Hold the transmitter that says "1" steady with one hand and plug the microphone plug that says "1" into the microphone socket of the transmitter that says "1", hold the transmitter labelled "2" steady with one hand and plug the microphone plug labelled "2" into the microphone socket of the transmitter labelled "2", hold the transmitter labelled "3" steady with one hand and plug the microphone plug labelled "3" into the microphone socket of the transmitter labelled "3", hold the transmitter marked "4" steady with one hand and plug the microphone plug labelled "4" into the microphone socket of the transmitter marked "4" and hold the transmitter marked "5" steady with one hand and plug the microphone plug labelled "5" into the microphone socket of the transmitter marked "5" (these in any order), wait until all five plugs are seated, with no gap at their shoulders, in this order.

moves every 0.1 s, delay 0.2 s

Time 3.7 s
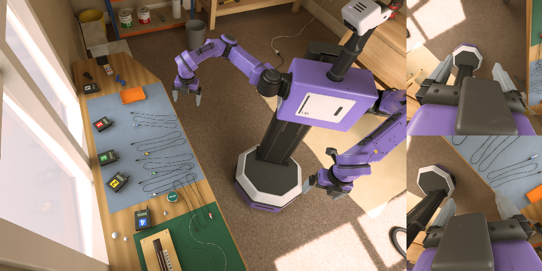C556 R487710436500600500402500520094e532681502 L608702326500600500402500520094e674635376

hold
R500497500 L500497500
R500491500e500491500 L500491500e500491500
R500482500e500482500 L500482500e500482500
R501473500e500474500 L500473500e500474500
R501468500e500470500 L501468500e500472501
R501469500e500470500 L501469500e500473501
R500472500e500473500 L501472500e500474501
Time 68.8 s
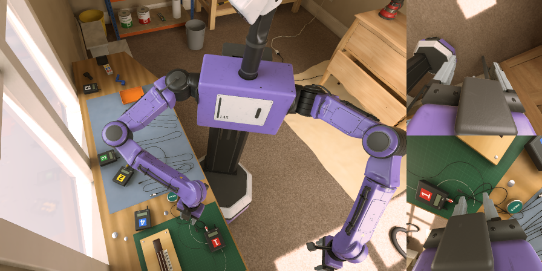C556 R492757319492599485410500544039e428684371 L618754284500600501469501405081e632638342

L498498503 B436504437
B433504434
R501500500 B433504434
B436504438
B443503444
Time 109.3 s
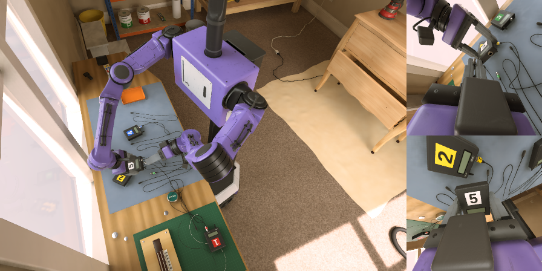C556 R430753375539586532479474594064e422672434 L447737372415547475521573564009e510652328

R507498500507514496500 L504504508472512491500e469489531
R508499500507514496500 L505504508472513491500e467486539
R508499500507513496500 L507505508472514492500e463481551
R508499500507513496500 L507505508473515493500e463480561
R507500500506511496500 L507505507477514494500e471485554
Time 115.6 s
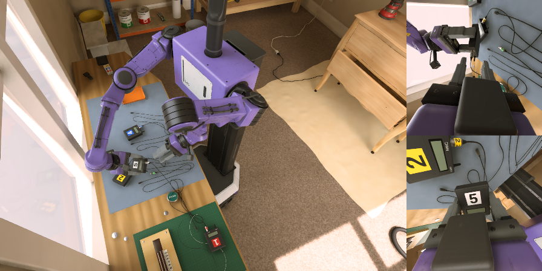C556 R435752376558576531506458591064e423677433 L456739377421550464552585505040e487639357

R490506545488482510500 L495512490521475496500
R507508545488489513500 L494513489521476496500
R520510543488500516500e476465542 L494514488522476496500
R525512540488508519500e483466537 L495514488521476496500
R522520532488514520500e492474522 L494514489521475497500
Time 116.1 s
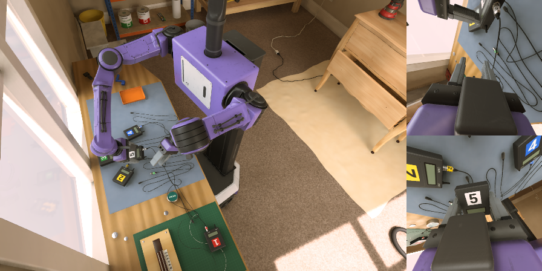C556 R429755392536588529484475595064e409664449 L454744372440567456546573551040e496644342

R516529523488515520500e501480504 L494514490521475497500
R507531512488515519500e508485489 L493514490522475496500
R501527504489513518500e511488482 L493513490522476496500
R499518499492509512500e510494483 L494512491521476496500
R500513499 L495512493521476497500
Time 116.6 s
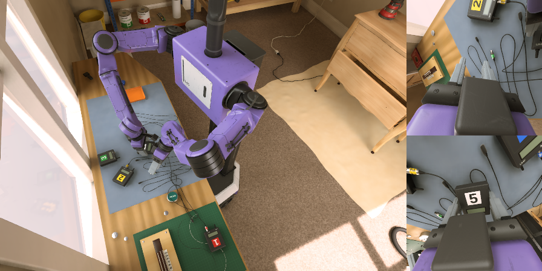C556 R437765405511599508507491599064e405653457 L452751368461584462523549584040e506654330

L495510495521475497500
R499503501 L495509496521475497500
L496507497521475496500
R499503501500500500517 L497507498520477496500e518519492
L498504499514484497500e513516495
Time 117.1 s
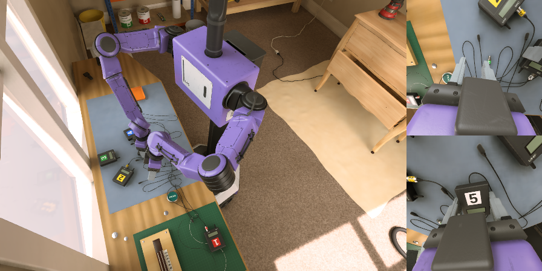C556 R437770405500600500515500599064e408652452 L449755365477595480489518598040e515663324

L499502500507492499500e508509497
hold
hold
hold
hold
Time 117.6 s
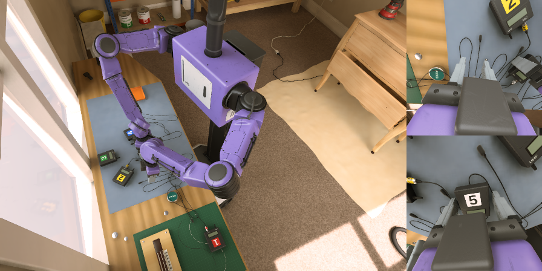C556 R436771405500600500515500599081e408652452 L448757364484599494468500595040e519669322

hold
R500484500
R497468499500499500500e499479512 L499501502
R483458495500495500500e495477522 L494506509
R467463491500490500500e491486528 L488511517
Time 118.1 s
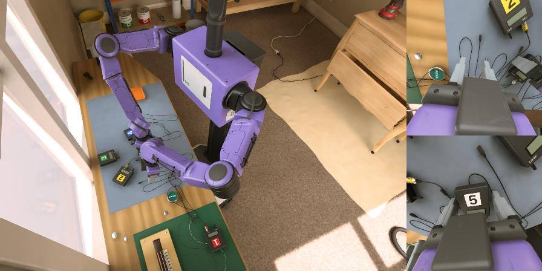C556 R436770405500600500515500599081e408651452 L448757364484598494468500595040e519669322

R451475487500484500500e488499528 L483515521
R442487485500481499500e488511522 L483514520
R438497484501479500500e489519516 L488509513
R438502484500479500500e491524510 L495504507
R440506484500479500500e494525503
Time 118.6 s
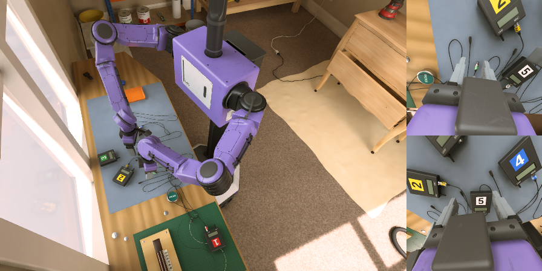C556 R422756401500600500499500600081e404646463 L444762370484599494468501595040e512672326

R441508484500479500500e496527500
R448510486500479501500e498528494
R457509489500480501500
R474506493499486501500
R488502496
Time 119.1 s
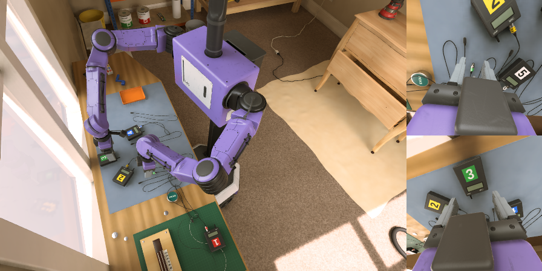C556 R396758394501600501467500594081e402658464 L442763372484598494468501595040e510673327

hold
hold
hold
hold
hold
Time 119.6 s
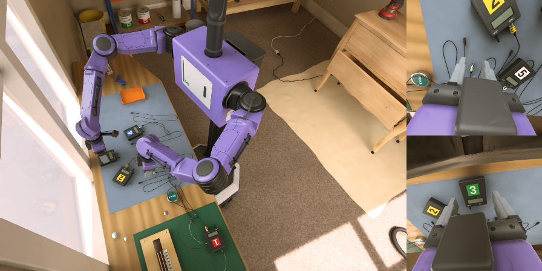C556 R389760393500600500456500590081e402662464 L442763372484598494468501595040e510673327

hold
hold
R501499499
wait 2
R500500500
hold
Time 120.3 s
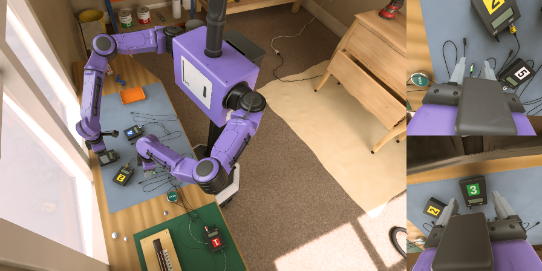C556 R389759392500600500456500590081e402661463 L442763372484598494468501595040e510673327

hold
R500508501 L502501500497501509478
R500516501 L505501501494502519500
R501523501 L511501503492503527500
R501524500 L515501505492503529500e529514489
R501521500 L517504506492503529500e529521491
R500516500 L515507506492503529500e526527495
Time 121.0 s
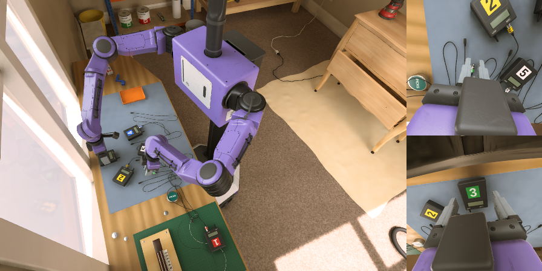C556 R389764393500600500456500590081e402664462 L444763372467594489470501595018e515674325

R500509500500499500500 L509509504492503529500e521530500
L503509503493503527500e516530503
L499509501494502521500e511527505
L499509500496501514500e506520505
L499508500
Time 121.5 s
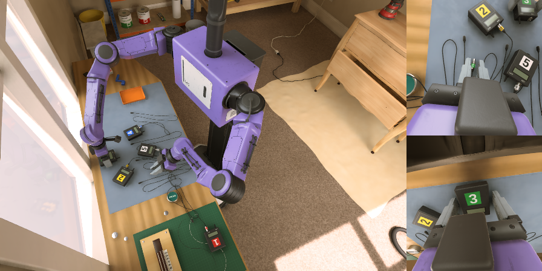C556 R389770393500600500455500589081e403668460 L449766374430569482474499597018e525684323

L500507500499500503500
hold
hold
hold
hold
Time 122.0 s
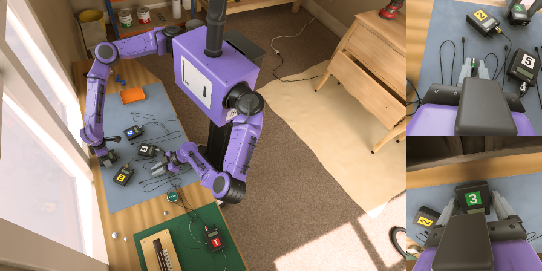C556 R389770393500600500455500589081e403668460 L449769374422559480475500597018e526690325

R500500499500500500460 L500501499500500499483
R500500500500500500460
R500500500500500500460
R499500500500500500490
R499500500500500500490 L500500500500500500500
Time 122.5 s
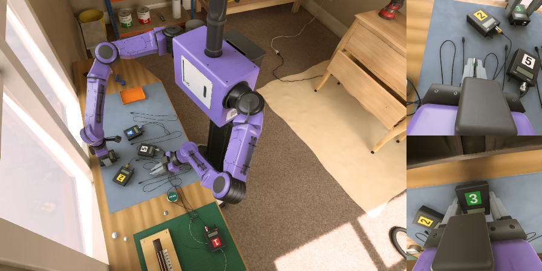C556 R389770393500600500455500589064e403668460 L449769374422559480475500597009e526690324

R499500500500500500490
R501499500 L500499500
R505492502501500499500 L499490500
R512484504502499497500 L498479500500501501500
R522474506504496493500e496488507 L493464504499504506500
R533470506507492489500 L486454508498508512500e508486493
R542475499509490486500 L477449514498510516500e505489495
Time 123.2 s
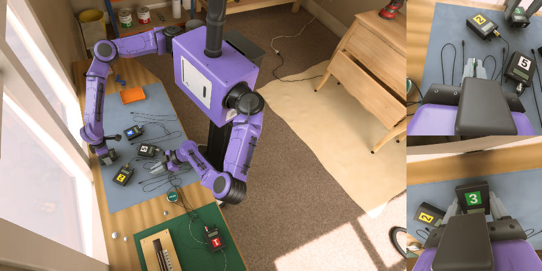C556 R391767393502600502455500589064e403666461 L448764374421558481476499597009e527688324

R547484492510489485500 L470449517498511518500e499493498
R543493487511490484500 L467452519498511518500
R534498488510490485500 L467455519498512518500
R520500493506493489500 L471461518498512518500
L477468515498511517500
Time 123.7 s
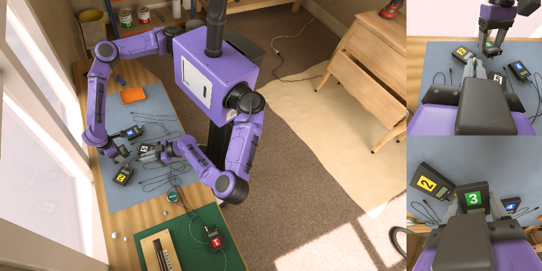C556 R409759392521596517442499581064e404665457 L437743381408537492491498600009e527683322

R502499500 L487481510499508512500
R501499500500500500500
L499498501500501502500
hold
hold
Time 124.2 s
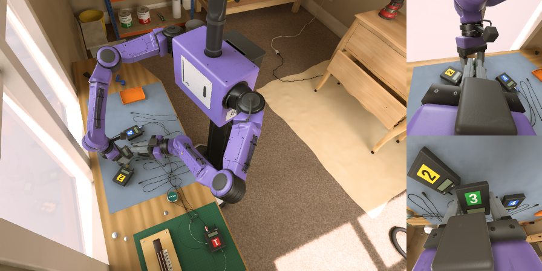C556 R412759390527594521438500579064e407668452 L430732386402520504504500600009e525682322

hold
hold
L501500500
R500499500500501500500 L501501500501500500500
R500499498498505501500 L502505501503500497500
R501499495495509503500 L504511502507500493500
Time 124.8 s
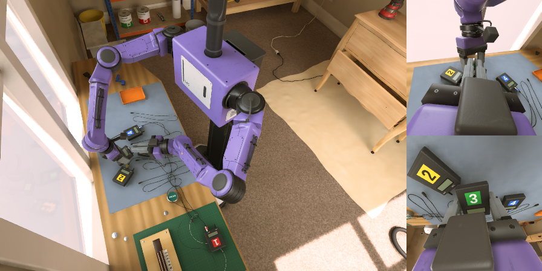C556 R412759390527594521438500579064e407668452 L430733386402519503503500600009e525682322

R501499492491515505500 L506517503511500489500e504499498
R501499490489518507500 L508522503514499486500e505499498
R501498489488521508500 L507524502516499484500e504499499
R502498488488521509500 L506525501518498484500
R502498489489521510500 L502526500519497484500
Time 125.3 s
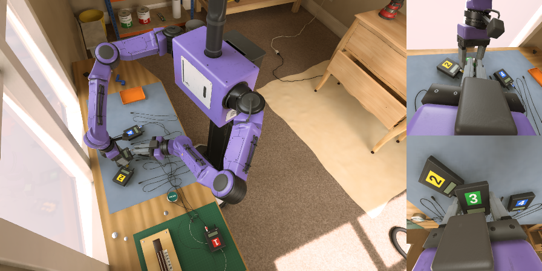C556 R413759388524597509451504587064e405665456 L431738386405529506502488599009e526682322

R503498490489520511500e499481506 L499526499519496484500
R503498491491518510500 L497524498516496486500
R503498494493515508500 L496520497513497489500
R502499496496509505500 L498512498508498494500
L499505498504499497500
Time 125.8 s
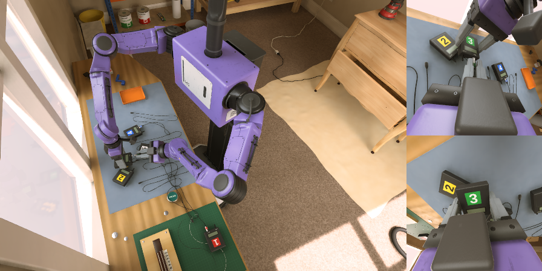C556 R414759383508599487479514597064e404657459 L432749386414549512492462592009e525682322

hold
hold
hold
hold
R500499500
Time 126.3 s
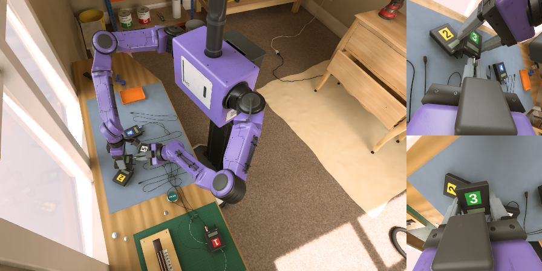C556 R414758382503599483486517597064e405654458 L431752386416553515488456589009e525682322

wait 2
L500504502
L499508504
L498511505501499500500
L497509504
L497507503
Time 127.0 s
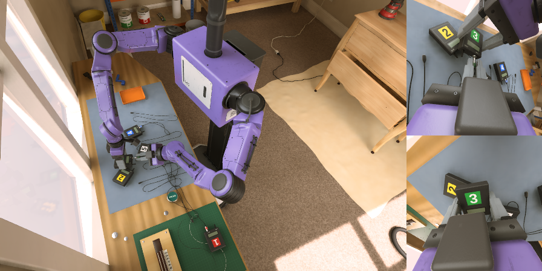C556 R414758382503599483486517597064e405654458 L431754386416553514488456589009e524683323

L496504501
L496501500
L497500500
L497499499
L497500500
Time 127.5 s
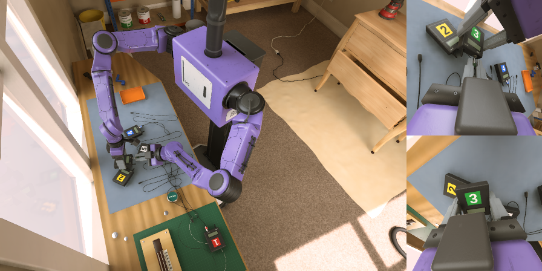C556 R414758382503599483486517597064e405654458 L430756387416553514487455588009e522685324

L496499499
L496499499
L495499498
L494500499
L495500499
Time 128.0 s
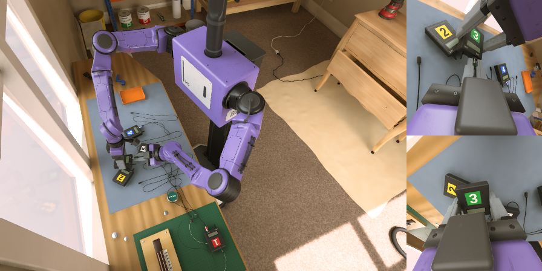C556 R414758382503599483486517597064e405654458 L428756387416553514487455588009e521685324

hold
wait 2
L495499499
L493499498
L490499498
L490499498
